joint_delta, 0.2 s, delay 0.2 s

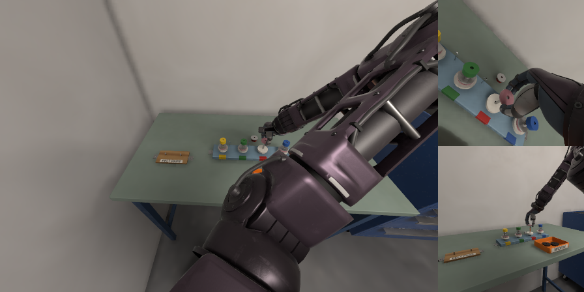R joints 35 139 -94 125 25 -21 113, 129 -558 944, 0 0 -100, 48 -88 0, 29, tips 13 18 104, 20 60 105, 6 59 105, -8 34 52, -18 33 46. Torso joints 648. Base. Head -61 46. Camera 88 -74 1370, 34 -61 -72, -88 -48 0

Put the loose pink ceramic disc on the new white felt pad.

R550454449489440463528485t501504499i500497499m500497499r500500500l500500500 B500500500
